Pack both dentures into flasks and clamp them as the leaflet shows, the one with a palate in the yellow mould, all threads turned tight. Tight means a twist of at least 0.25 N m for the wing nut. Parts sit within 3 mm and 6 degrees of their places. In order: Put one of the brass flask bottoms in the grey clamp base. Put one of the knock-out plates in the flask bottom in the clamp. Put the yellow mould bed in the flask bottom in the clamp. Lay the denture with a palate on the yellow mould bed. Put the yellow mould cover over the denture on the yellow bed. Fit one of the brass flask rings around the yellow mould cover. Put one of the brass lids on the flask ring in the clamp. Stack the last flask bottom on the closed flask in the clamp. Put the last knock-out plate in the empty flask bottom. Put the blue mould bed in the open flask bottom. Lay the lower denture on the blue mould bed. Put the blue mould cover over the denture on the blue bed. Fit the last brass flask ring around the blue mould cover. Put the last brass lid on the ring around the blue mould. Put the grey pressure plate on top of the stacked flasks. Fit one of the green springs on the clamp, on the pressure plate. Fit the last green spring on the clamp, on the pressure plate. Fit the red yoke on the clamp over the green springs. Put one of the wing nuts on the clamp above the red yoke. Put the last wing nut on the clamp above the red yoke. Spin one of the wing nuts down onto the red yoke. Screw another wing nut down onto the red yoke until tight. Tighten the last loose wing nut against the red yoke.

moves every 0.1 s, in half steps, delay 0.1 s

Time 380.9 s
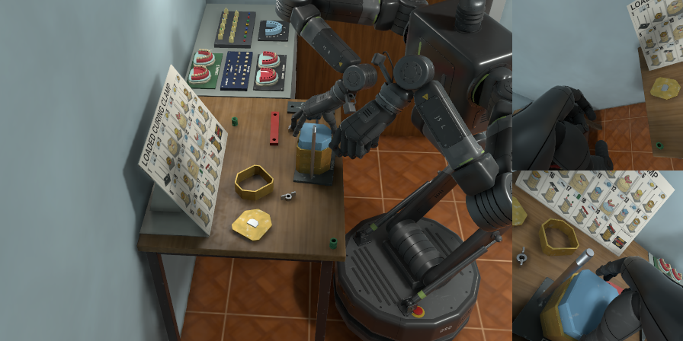C545 R538776562499600501401499517096t515489623i524604625m506604625r490540560l479540555e524703620 L551721480500600500593500537019t517477607i517429608m506457574r490460566l478461559e616716439

Rr500500504l500500502
R500482503t500499499i500502499m500502500
R499448501r500500502
R482418493m500502500l500500502
R456402481t500499500e515440527
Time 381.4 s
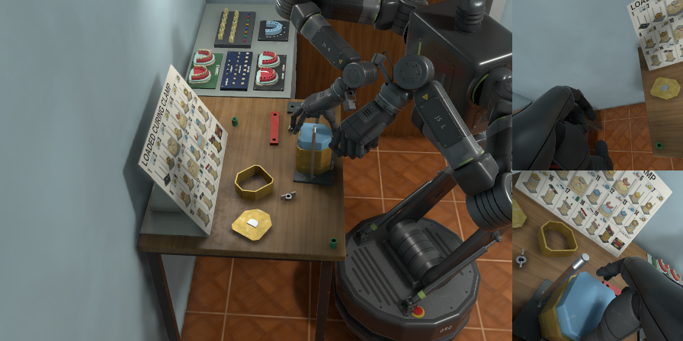C545 R537770562499600501401499517096t515489623i523602625m506606625r490540566l478540558e525699622 L550721480500600500593500537019t517477607i517429608m506457574r490460566l478461559e616716439

R431398472e518442524
R420398466l501499501
R420430466497516500500
R424482468493544501500e503486458
R432540471490562504500e498502432
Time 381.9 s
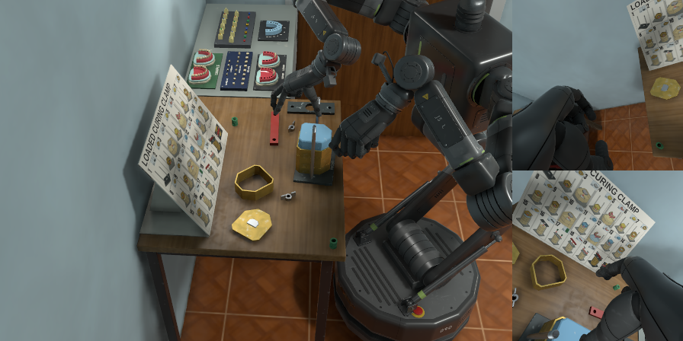C545 R520749554499600500403499524096t515488623i523602626m506606625r490540566l479539560e527689622 L551721480500600499593500537019t517477607i517429608m506457574r490460566l478461559e616716439

R441582474490562507500e491532428
R448608478493558507500e485562431
R449618480493554507500e488578428
R452616480494554508500
R452616480494552508500e498600435
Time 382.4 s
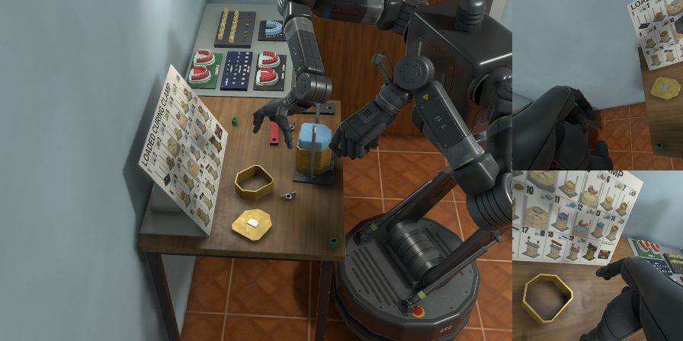C545 R505773547493600495428499570096t515488623i523602626m506606625r490540566l479539560e525703604 L550721480500600500593500537019t517477607i517429608m506457574r490460566l478461559e616716439

R461606483496544507500
R472584488497532506500
R484548496499518504500
R496522501
hold
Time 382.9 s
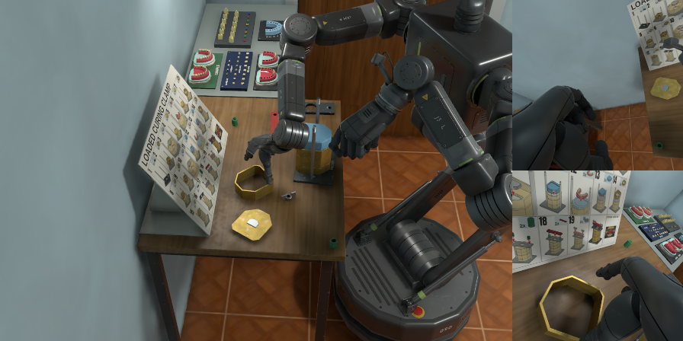C545 R497794543488599496452498588096t515488623i523602626m506606625r490540566l479539560e526719595 L551721479500600500593500537019t517477607i517429608m506457574r490460566l478461559e616716439

hold
hold
hold
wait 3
R501514501
R500530500
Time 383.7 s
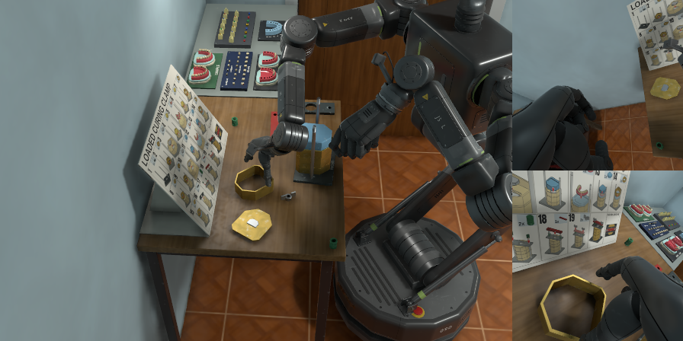C545 R497794543487599496451498587096t515488623i523602626m506606625r490540566l479539560e526719595 L551721480500600500593500537019t517477607i517429608m506457574r490460566l478461559e616716439

R500538500
R500534500
R501520501
hold
hold
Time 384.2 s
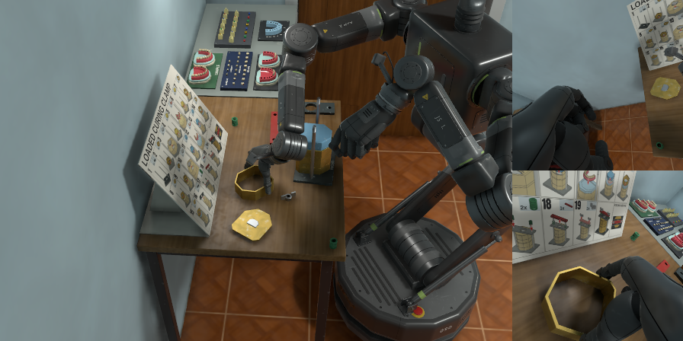C545 R496801543487599496452498587096t515488623i523602625m506606625r490540566l479539560e527724593 L551721480500600500593500537019t517477607i517429608m506457574r490460566l478461559e616716439

Rt500507501i500502499m500497500
Rt500513501m500492500
Rt500514501m500488500
Rt500501501m500488500
Rt500509502i500496502m500497501r500500499l500500499
Rt501526502i500488503m500491501r500500497l500500498
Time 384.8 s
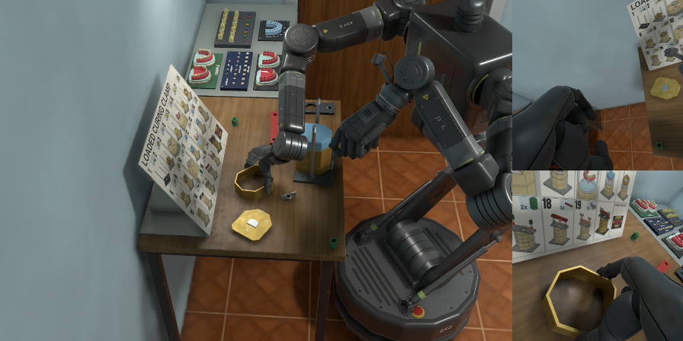C545 R496801543487599496452497587093t515492624i523602625m506598625r490540566l479539560e527724593 L551721479500600500593500537019t517477607i517429608m506457574r490460566l478461559e616716439

Rt502544498i499483503m500485500l501500497
R500500503t502544497i499481503m500480499r500500497
Ri499480503m500479499r500500497l501500497
Rr500500497
Rr500500497l500500498
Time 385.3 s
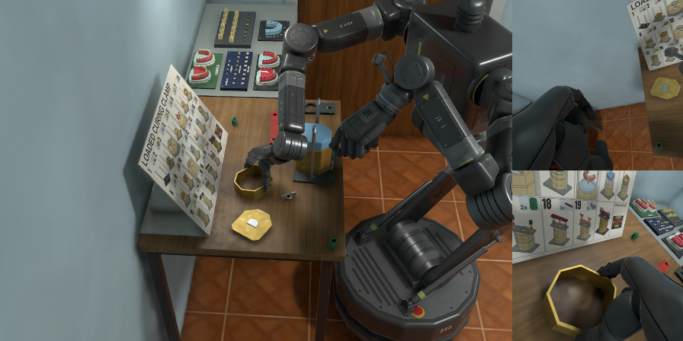C545 R496801543487599496451498587087t515498625i524601626m507600626r490540562l480539556e527724593 L551721480500600500593500537019t517477607i517429608m506457574r490460566l478461559e616716439

Rr500500497l500500498
hold
Rr500501497l500501498
Rt500521501i499490502m500489500r500500499l500500499
Rt499500500i500499500m500499500r500500501l500500501
Rt500499500i500501500m500501500
Rt500499500i500501500m500501500
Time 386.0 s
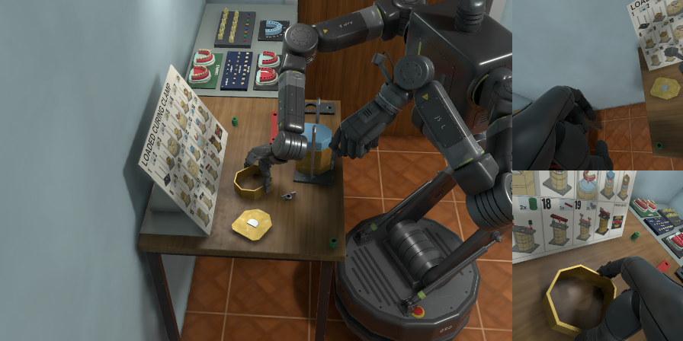C545 R496802543488599496452498587092t515495624i524603625m507602625r491540559l479539554e527724593 L551721480500600500593500537019t517477607i517429608m506457574r490460566l478461559e616716439

Rt500499501i500501500m500502501
Rt500499501i500501500m500503501
Rt500494499i500501500m500503500r500500502l500500502
Rt500494498i500502499m500502499l500500504
Rt500494498
Rt500498499r500500502
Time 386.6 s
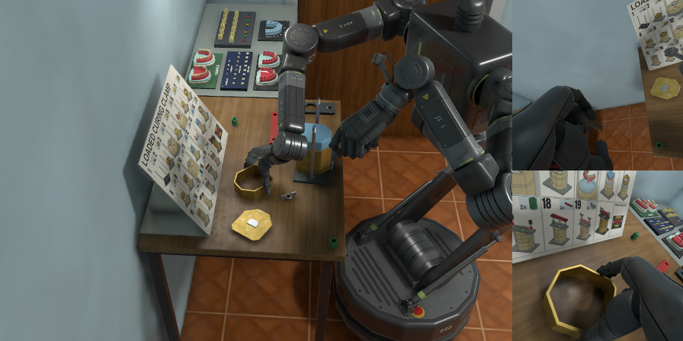C545 R496802543488599496451498587096t515488623i524605624m507605625r491540561l479539557e527724593 L551721480500600500593500537019t517477607i517429608m506457574r490460566l478461559e616716439

Rl500500502
Rr500500502
Rr499500502
hold
Rr500500502
hold
Rr500501501
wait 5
R501498504
R498498507
